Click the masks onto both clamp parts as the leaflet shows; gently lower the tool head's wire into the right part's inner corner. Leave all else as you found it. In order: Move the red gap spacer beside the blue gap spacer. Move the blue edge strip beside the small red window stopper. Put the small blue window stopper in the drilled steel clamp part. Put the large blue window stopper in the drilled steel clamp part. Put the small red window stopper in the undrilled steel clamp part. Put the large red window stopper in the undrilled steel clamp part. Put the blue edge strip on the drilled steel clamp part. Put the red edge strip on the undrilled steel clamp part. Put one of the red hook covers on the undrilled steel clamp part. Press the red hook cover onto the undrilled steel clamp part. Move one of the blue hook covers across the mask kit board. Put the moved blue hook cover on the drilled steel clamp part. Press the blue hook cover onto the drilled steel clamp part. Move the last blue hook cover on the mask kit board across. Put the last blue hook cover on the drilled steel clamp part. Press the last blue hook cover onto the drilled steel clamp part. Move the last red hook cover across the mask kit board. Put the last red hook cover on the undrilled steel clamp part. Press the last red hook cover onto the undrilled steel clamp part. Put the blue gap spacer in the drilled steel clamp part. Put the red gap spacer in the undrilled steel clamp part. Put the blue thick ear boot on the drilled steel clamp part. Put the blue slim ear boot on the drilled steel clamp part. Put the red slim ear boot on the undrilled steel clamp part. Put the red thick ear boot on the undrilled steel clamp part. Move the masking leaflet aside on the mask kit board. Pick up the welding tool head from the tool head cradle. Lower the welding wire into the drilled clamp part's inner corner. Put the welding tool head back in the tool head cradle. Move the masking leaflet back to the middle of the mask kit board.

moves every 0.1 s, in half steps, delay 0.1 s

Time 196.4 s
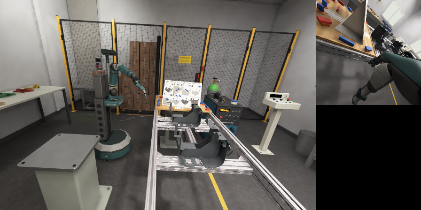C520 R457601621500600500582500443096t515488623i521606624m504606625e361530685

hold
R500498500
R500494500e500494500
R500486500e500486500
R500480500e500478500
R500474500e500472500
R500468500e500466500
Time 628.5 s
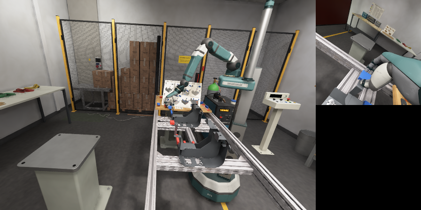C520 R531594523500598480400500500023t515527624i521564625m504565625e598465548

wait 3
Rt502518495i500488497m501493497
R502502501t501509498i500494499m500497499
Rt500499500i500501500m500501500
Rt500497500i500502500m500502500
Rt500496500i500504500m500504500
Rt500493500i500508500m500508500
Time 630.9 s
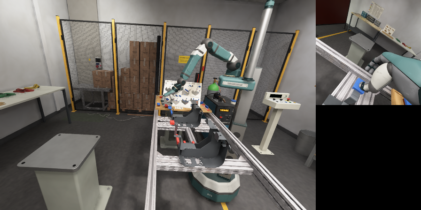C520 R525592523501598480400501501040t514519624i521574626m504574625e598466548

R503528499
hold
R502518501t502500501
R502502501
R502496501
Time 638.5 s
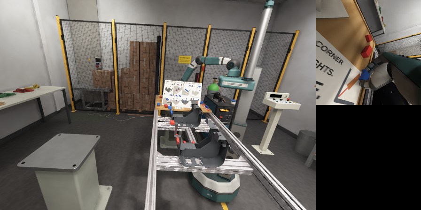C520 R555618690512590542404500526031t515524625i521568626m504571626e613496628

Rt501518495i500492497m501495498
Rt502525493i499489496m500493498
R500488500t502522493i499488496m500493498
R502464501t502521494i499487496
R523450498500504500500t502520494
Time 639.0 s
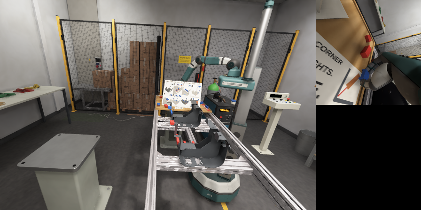C520 R555616690512590542404500526028t515527624i521568625m504571625e613495628

R559452490500508500500i500486496
R588464486500510500500
R600478486500512500500
R605490485498512499500
R605494482498512499500
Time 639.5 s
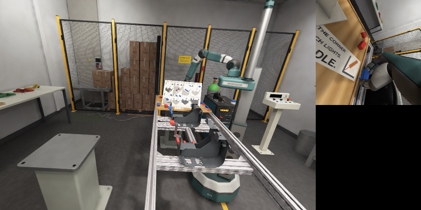C520 R577606686515590541406499535028t516527624i522568625m504571625e620477630

R604492479498514499500
R605492475500514500500
R604494472500514500500
R603494467499514497500
R594494466499512497500
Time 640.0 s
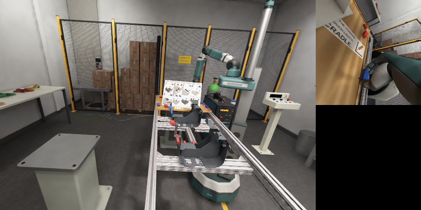C520 R602605679519590539411499545028t516527624i522568625m504571625e628470633

R581492471500512500500
R564496479500510500500
R545498486499506497500
R529498492499504497500
R514498497
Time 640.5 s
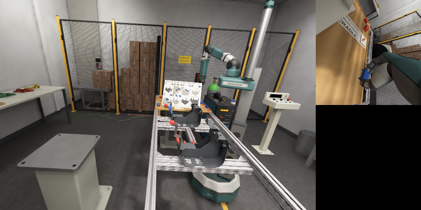C520 R619603672523590537415500552028t516527624i522568625m504571625e635466636

hold
hold
hold
hold
R500516500
R500534500
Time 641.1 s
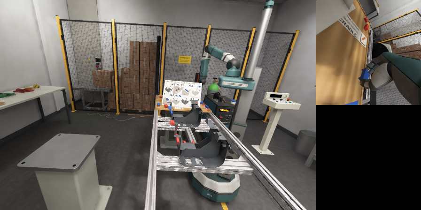C520 R620604672523590537415500553028t516527624i522568625m504571625e636467636

R500544500
R502544501503500499500
R501536498
R501526498
R500512500500500500500
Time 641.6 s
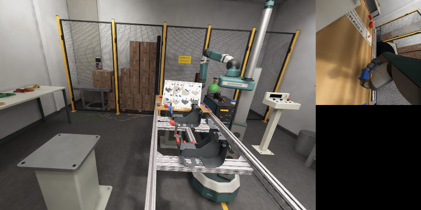C520 R620615672523590538415500553028t516527624i522568625m504571625e634478640

R500502500
Rm500492497
hold
R498500499
R498506499
R500510500501498498500
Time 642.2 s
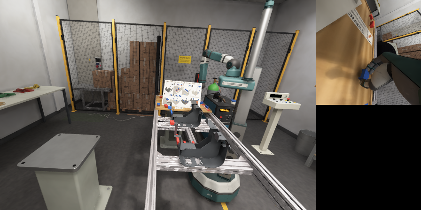C520 R620615672523590538415500553027t516527624i522568625m504571625e634478640

R500510500
R500508500500500500500
R500506500
R500506500
R500506500
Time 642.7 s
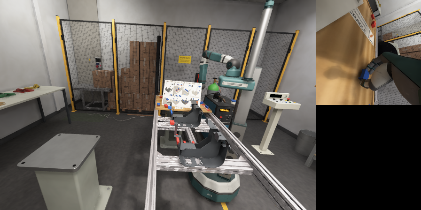C520 R620617672523589538415500552027t516527624i522568625m504571625e634481641

R500506500
R500506500
R500506500
R501508498
R500500500
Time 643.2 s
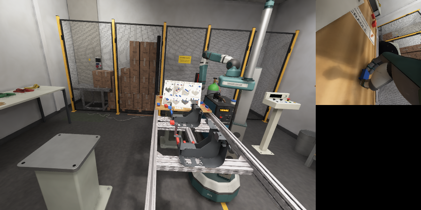C520 R620618672523589539415500552027t516527624i521568625m504571625e634482641

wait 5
Rt501519495i499487497m501493498
Rt500509498i499494499m500497499
Rt500499500i500501500m500501500
Rt500498500i500502500m500502500
Rt500496500i501504500m500504500
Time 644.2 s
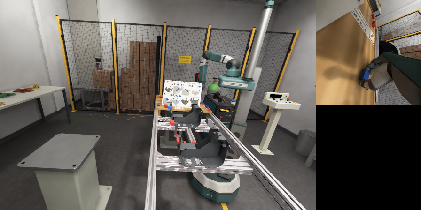C520 R620618672523589538415500552031t516525625i521570626m504572625e634481641

Rt500492500i500507500m500507500
Rt500492500i500507500
Rt500495500i500507500m500501501
Ri500505500
R500500500i500503499m500498500
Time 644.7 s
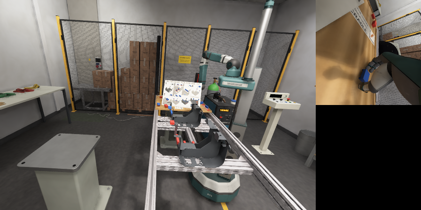C520 R620618672523589538415500552045t515517625i521578626m504577626e634481641

hold
Ri500499500
Ri500498501
Ri500497501
R500484500499502502500i500498500
R500460500498504503500
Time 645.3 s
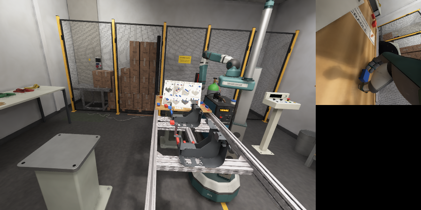C520 R620617672523590538415500552044t515517625i521577626m504576625e634480641

R502454501493514510500
R503464502486530522500
R504480505483540530500
R503490507482542531500
R504494505482542531500
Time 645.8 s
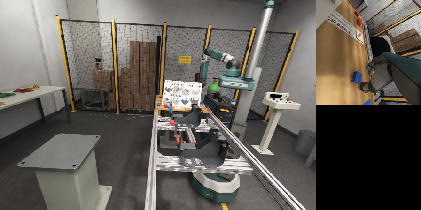C520 R620610672514596524430492571044t515517625i521576625m504576625e636472639

R505494503482542531500
R505494503484542532500
R505494503485542531500
R505496503485542531500
R506496502485542531500
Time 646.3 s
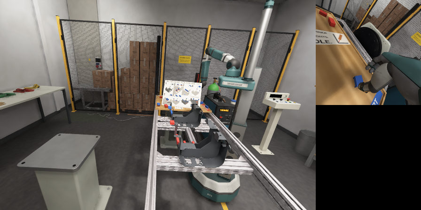C520 R620608673491599507466490593044t515517625i521576625m504576625e639471640

R506496502485542531500
R506496502485542531500
R506498502486538529500
R504498501488532526500
R503498502491524518500
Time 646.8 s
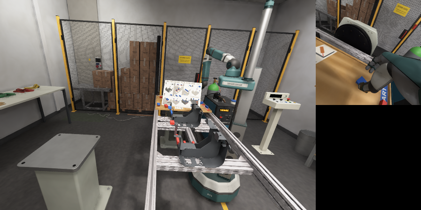C520 R620607673463593502507500600044t515517625i521576625m504576625e642471641

R503498502494516513500
R502500501496510507500
hold
R500500500500500500500
hold
Rt500501500i500499500m500499500
R500506500t500504500i500498500
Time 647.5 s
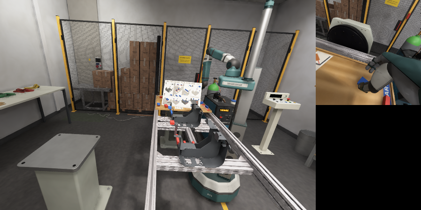C520 R620607673457590503515504599044t515517625i521576625m504576625e642471641

R500514500t500508499i500495500m500498500
R500526500t499500500i500499500m500499500
R500536500t500498500i500501500
R500536500
R500532500t500498500
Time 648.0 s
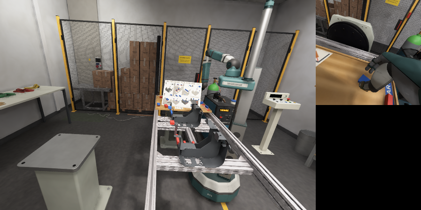C520 R620612673457590503515504599039t515520624i521574625m504575625e642477643

R500524500
R502516501
R503510499
hold
R500500500m500501500
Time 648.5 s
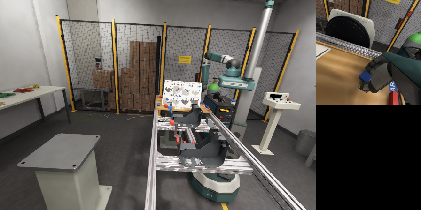C520 R620618673457590503515504599042t515518624i521575625m504575625e641483645

hold
Rt500501500i500499500m500500501
Rt500503500i500498500
Rt500509499i500494499m500498500
Rt501517497i499490498m500495499
Rt501520495i499487497m500493498
Rm500493498
Rt500492502i500502501m500501501
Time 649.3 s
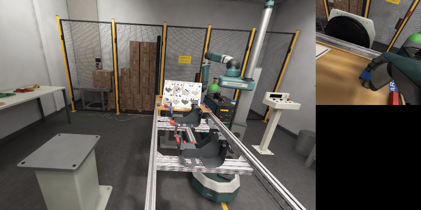C520 R620618673457590503515504599024t515530623i521569624m504569624e641482645

R498500499502496497500t501489502i501503501
R498502499506490494500t501489502i501503501m500503501
R497500501507484490500t500495501
R496498502504480483500t500501500i499500500
R494498501501476479500i500499500
